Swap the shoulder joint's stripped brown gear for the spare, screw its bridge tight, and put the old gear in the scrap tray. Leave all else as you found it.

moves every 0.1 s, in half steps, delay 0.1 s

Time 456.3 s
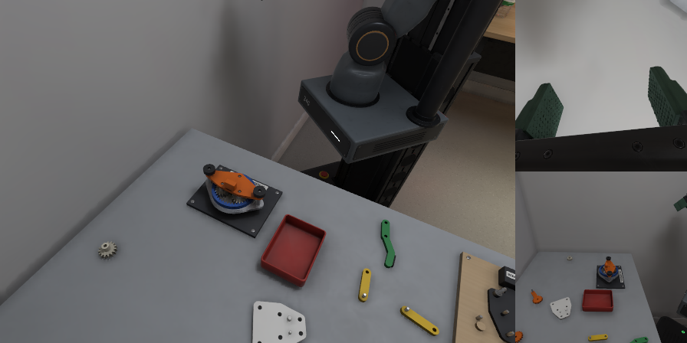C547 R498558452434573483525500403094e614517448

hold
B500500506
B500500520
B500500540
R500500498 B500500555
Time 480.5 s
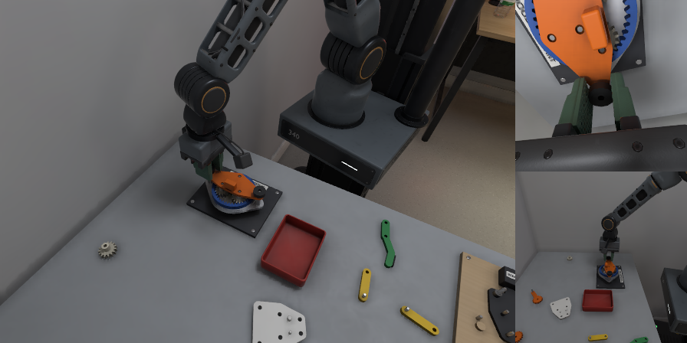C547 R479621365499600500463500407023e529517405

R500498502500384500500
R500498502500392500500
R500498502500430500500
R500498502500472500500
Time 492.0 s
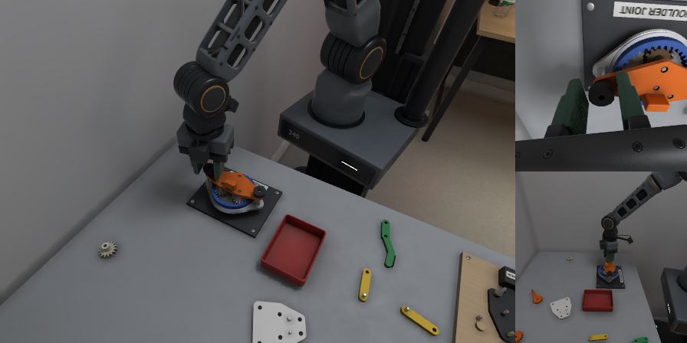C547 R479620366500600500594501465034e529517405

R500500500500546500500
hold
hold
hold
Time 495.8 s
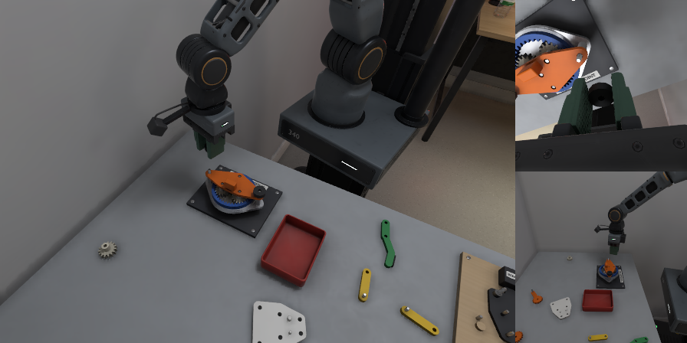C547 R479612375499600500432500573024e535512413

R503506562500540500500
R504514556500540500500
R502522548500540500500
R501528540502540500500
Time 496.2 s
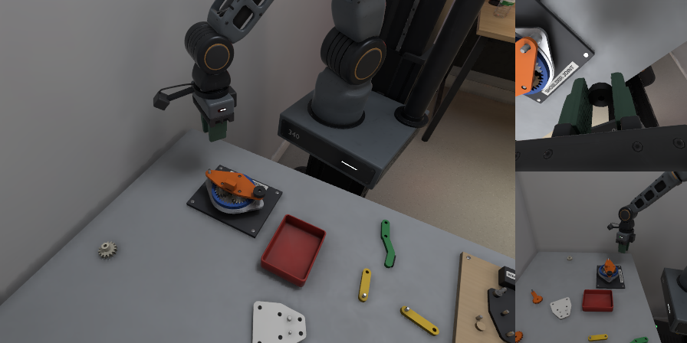C547 R481614390499600500459500591024e538511419

R502538532502540500500
R502546524500538500500
R503554516500538500500
R501558508500538500500
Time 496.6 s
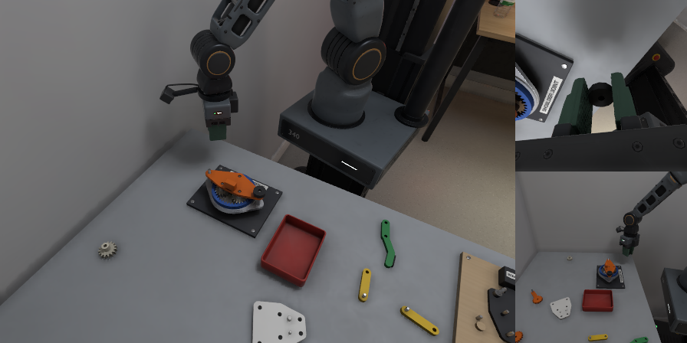C547 R481621395499600500483499599024e534512418

R502558502500536500500
R502552502500530500500
R502538502500518500500
R500526500500508500500
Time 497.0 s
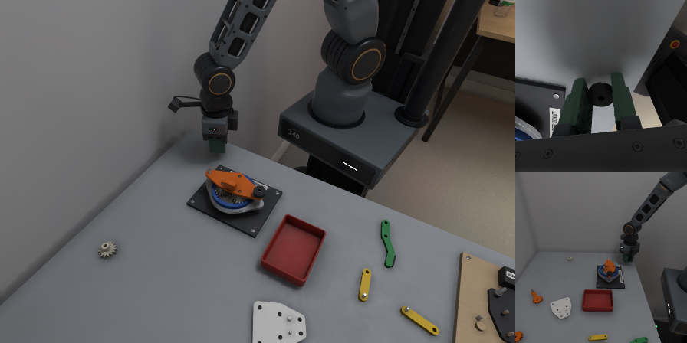C547 R481634396500600501510499600024e525516415

hold
R500504500
R500500500
hold
R500500500500500500515
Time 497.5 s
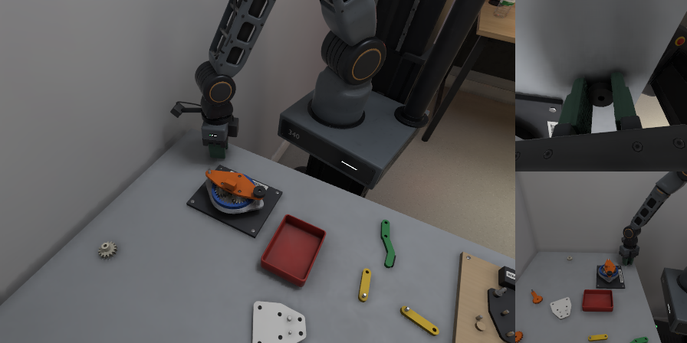C547 R481637396500600500512500599024e523517414

R500500500500500500514
hold
hold
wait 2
R500494500
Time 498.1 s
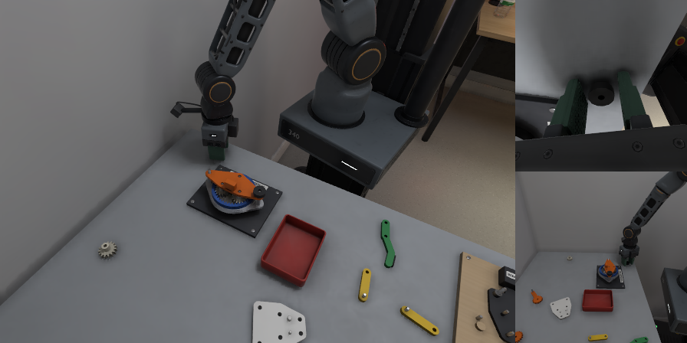C547 R481637396500600500512500599038e523517414

R500468500500506500500
R500442498500514500500
R503430492500524500500
R507432484500534500500
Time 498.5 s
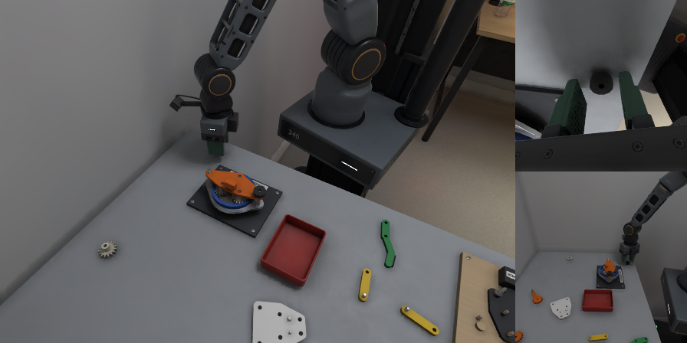C547 R481629396499600500518500598038e531513417

R512438475500540500500
R516448469500540500500
R521460459500540500500
R526470452500540500500
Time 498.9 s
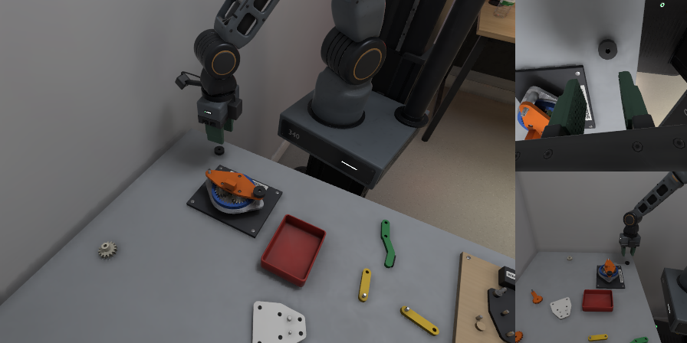C547 R484617391499600501545500589038e540510419

R530480442500540500500
R535488434500540500500
R539494429500540500500
R542498425498540500500
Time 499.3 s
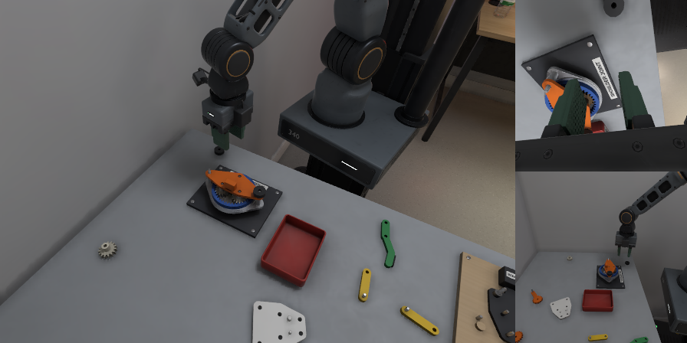C547 R491613378499600501569500573038e543510416

R542500423498540500500
R542502423498540500500
R542502423500540500500
R542502427500538498500
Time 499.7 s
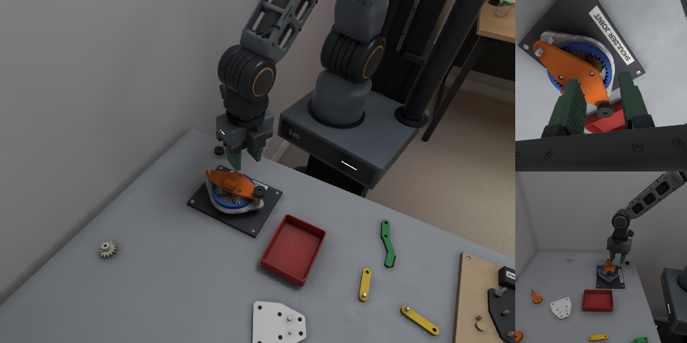C547 R499613362499600500587501550038e543511410

R532510442498534498500
R521516461498528500500
R509514481498516500500
hold
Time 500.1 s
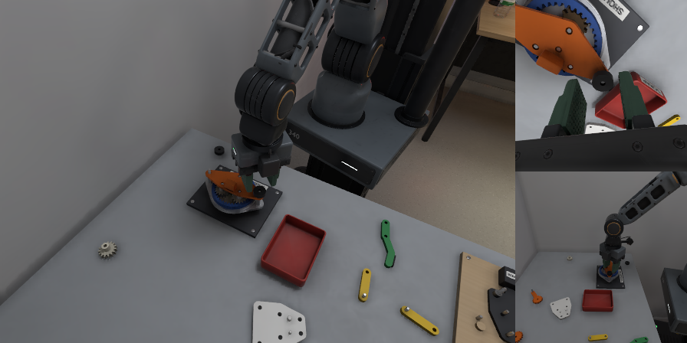C547 R505615352499600500596501529038e543513405

hold
R500500502500500500500
hold
R500500500
R500502500500500500497
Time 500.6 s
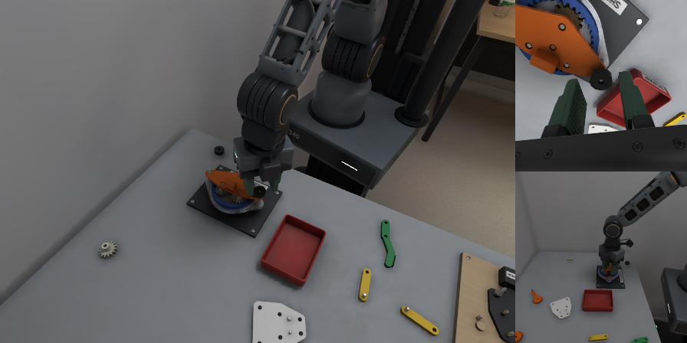C547 R505615351499600500596501529038e542513405

R500514500
R500526500
R500530498
R500526500
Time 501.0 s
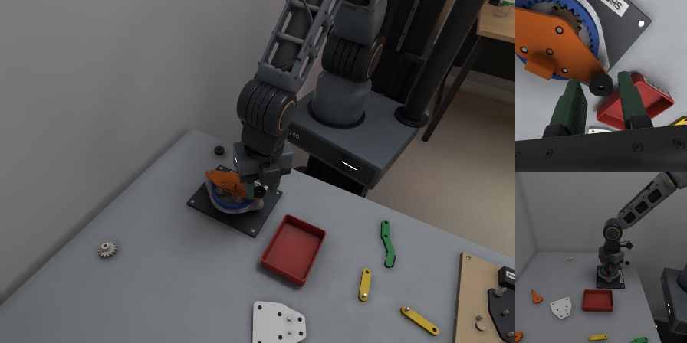C547 R505619351499600500596501529035e541514402

hold
R500504502
R500500500
hold
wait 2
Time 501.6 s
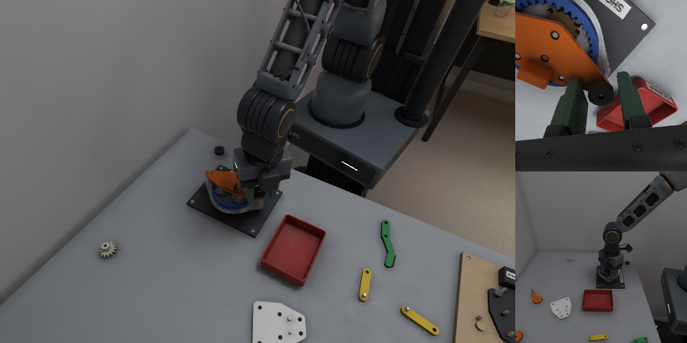C547 R505621351499600500596501529035e540514402

R500500500500500500484
R500500500500498500500
hold
R500500500500490500500
R500500500500454500500
R500500500500414500500
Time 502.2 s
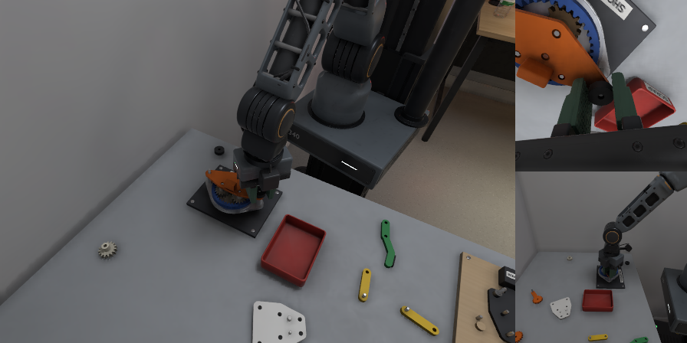C547 R505621351499600500594501535025e540514402

R500500500500394500500
R500500500500390500490
R500500500500390500500
R500500500500390500500
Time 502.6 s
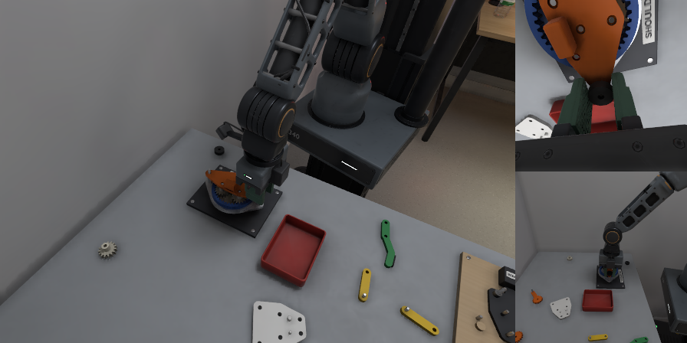C547 R505621351499600500536500593025e540514402

R498500500500390500500
R498500500500390500500
R498500500500390500500
R498500500500388500500
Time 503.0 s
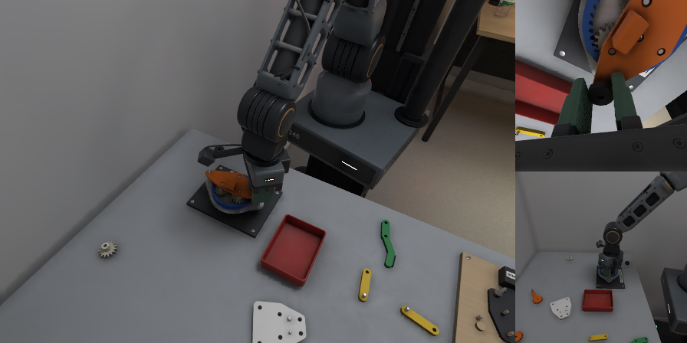C547 R505621351499600500459500591025e540514402

R500500500500390500500
R500500500500390500500
R500500500500390500500
R500500500500388500500
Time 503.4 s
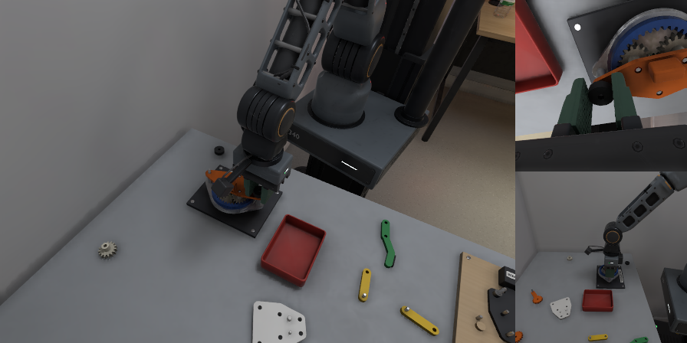C547 R505621351499600500406499535025e540514402

R500500498500388500500
R500500498500390500500
R500500498500390500500
R500500500500390500500
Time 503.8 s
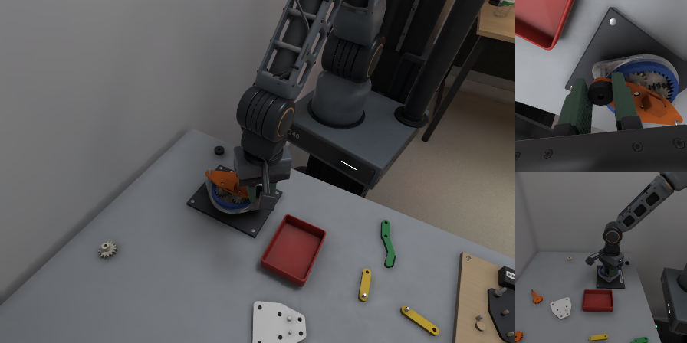C547 R505621351499600500409499458025e540514402

R500500500500390500500
R500500500500390500500
R500500500500390500500
R500500500500390500500
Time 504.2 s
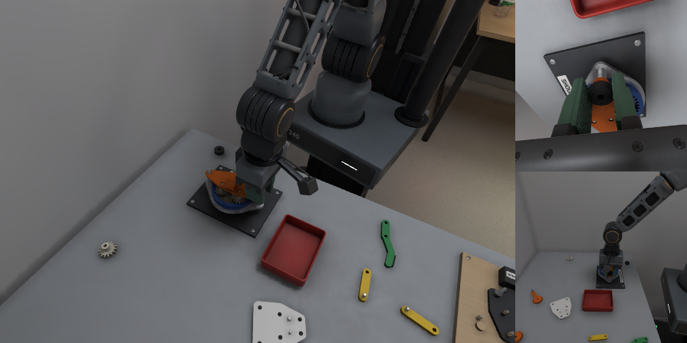C547 R505621351500600500466500406025e540514402

R500500500500388500500
R500500500500388500500
R500500500500390500500
R500500500500398500500
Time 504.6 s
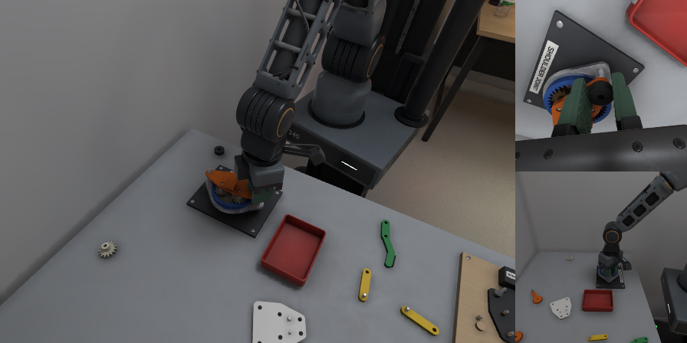C547 R505621351500600500535500406025e540514402

R500500500500434500500
R500500500500474500500
hold
hold
